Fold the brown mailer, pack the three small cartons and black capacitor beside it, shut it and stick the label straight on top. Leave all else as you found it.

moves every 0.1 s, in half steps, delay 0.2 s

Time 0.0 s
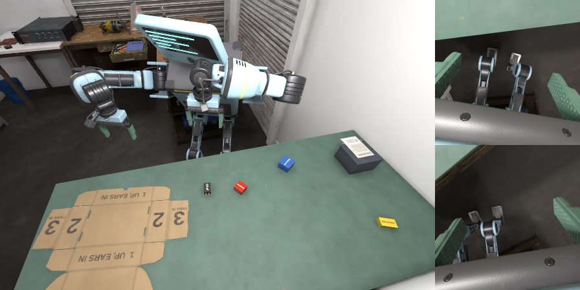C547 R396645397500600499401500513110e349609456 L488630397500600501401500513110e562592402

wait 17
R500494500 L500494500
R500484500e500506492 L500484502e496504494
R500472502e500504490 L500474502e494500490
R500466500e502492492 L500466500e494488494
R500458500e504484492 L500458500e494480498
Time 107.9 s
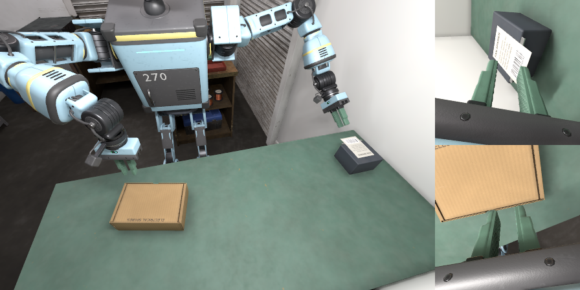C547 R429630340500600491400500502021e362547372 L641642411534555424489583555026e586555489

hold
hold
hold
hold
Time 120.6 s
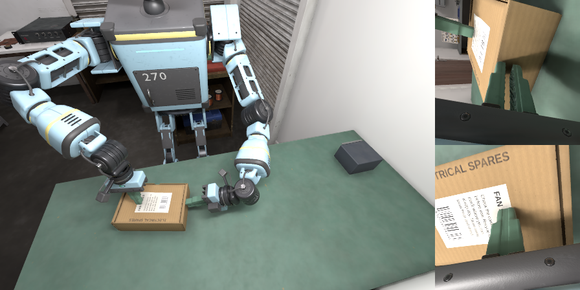C547 R434657328512598486401512502000e367567367 L473661329407538501538593500008e539620401

R568510501e552510493
R568510501e550514495
R568510501e548516497
R566510501e548516499
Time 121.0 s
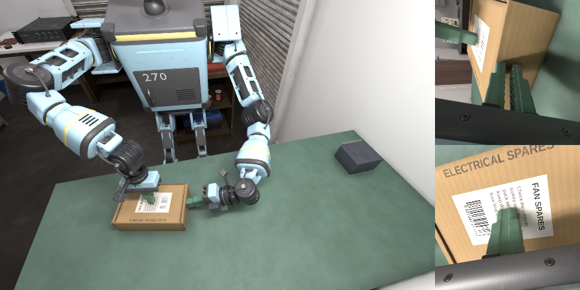C547 R447657328511598486401511502000e378568366 L472661330407538501538593500008e539620401

R548498503
R518474504
R472446510498502498500 L502492500
R436426525498500504500 L516478504
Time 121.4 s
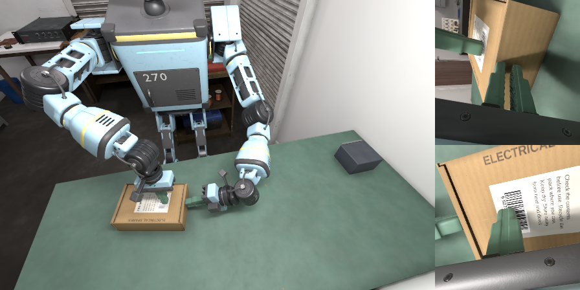C547 R454655329512598486401512501000e384568365 L472662329407537502537593500008e539620401

R415426539498500508540e424428517 L532458510
R409430545498500510540e422428525 L548442513
R407432549498500512540e417432533 L556432515500500500540
R405432549500500512540e417440539 L556430515500500500540
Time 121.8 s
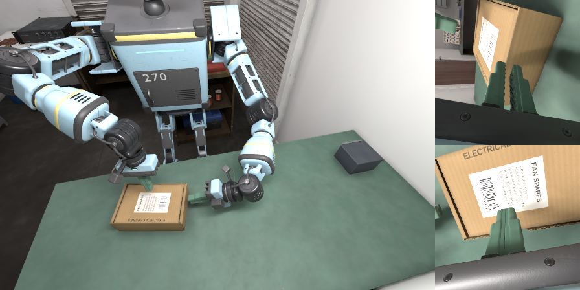C547 R438639336508598484400508501013e368553369 L478653331407538501538593499008e547618404

R417440543500500510540e433454537 L548438513500500500540
R435454533500500508538e445464533 L538452511500500502540
R460472519500500506500e466480521 L524470506500502502536
R482492510
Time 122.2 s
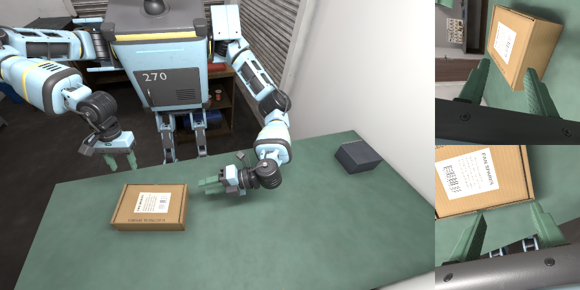C547 R421626345502598482400502501071e353543377 L488639334407537501537593499058e557612408

L502496498500500500500
hold
hold
R500500500
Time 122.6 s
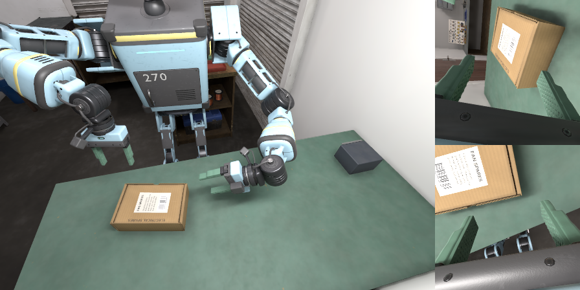C547 R419625346500598482400500501080e351542378 L490638334407537502537593499080e558612408

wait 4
L500502502
hold
hold
hold
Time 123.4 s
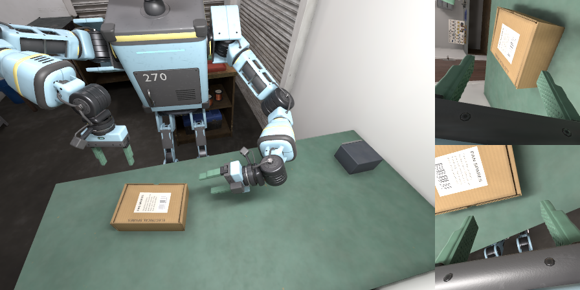C547 R419625346500598483400500501080e351542378 L490638334407537502537593499080e558612408

R518532484508500500460
R536566469514500500460
R547580463518500500460
R547576465516500500460e567556465
R538578471514500500460e560558473
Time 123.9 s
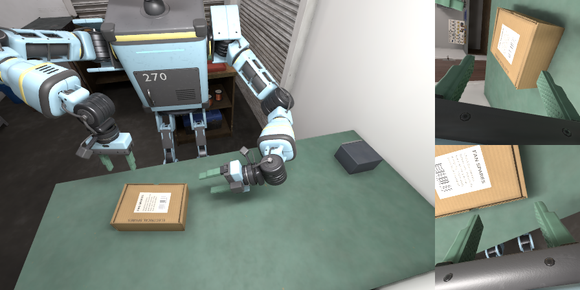C547 R424634342500599490400500501052e360551372 L490638334407537502537593499080e558612408

R530580476510498500470e550562479 L500500502
R518570486506498498500e532552486
R506554494
R500534498
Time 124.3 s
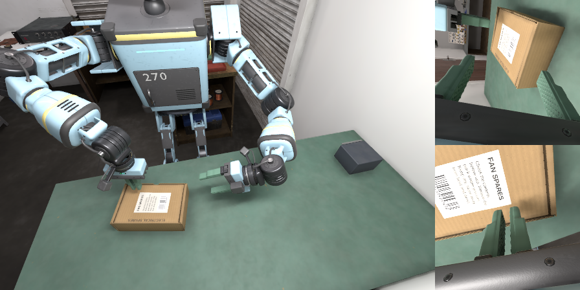C547 R431651336500600500400500501000e371563367 L490638334407537502537593499080e558612408

R500528502
R500514500
hold
hold
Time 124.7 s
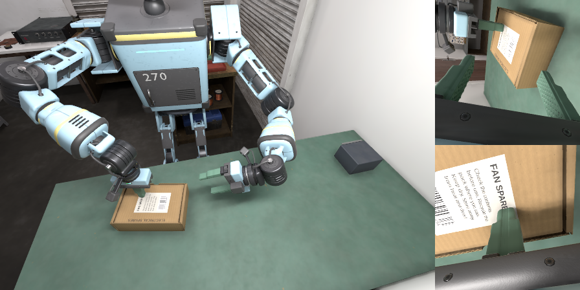C547 R432657335500600500400500501000e372566367 L490638335407537502537593499080e558612408

hold
R500484500
R496456502
R484420512494502500500e468438514
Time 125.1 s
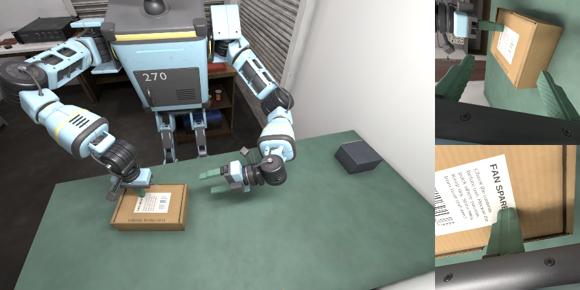C547 R432657336500600500400500501000e371566367 L490638335407537502537593499080e558612408

R468402526486502500540e450418523
R455398535482500502540e431416535
R449406539482500502540e429428541
R458422531486500500540e441442539
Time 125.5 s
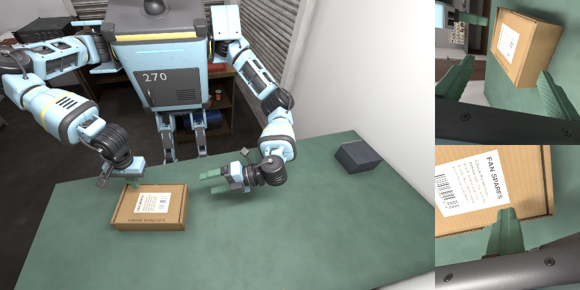C547 R427640339500600493400500501012e361551372 L490638334407537502537593499080e558612408

R470446524490500500540
R486472512494500502532
hold
hold
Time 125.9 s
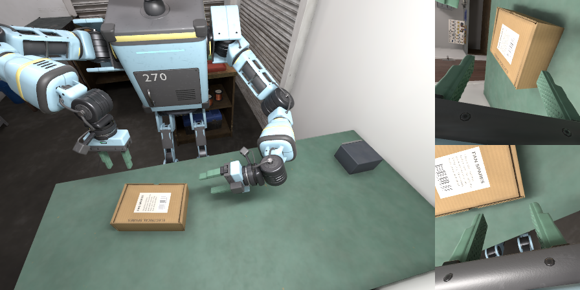C547 R419625346500598482400500501070e352542378 L490638334407537502537593499080e558612408

R500502500
hold
hold
hold
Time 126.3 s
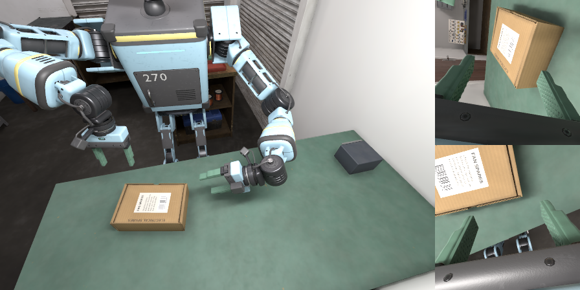C547 R419625346499598482400499501080e352542378 L490638334407537502537593499080e558612408

hold
hold
hold
hold
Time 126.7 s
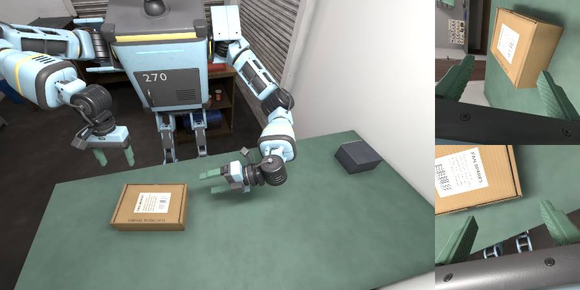C547 R419625346499598482400499501080e352542378 L490638334407537502537593499080e558612408

hold
hold
hold
hold
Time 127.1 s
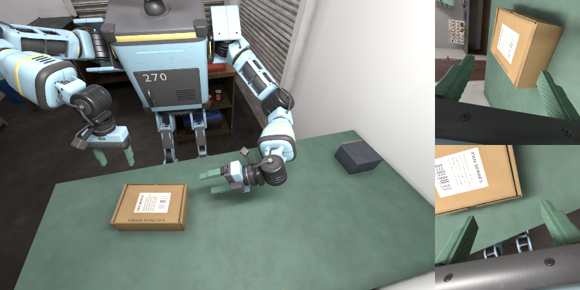C547 R419625346499598482400499501080e352542378 L490638334407537502537593499080e558612408

done
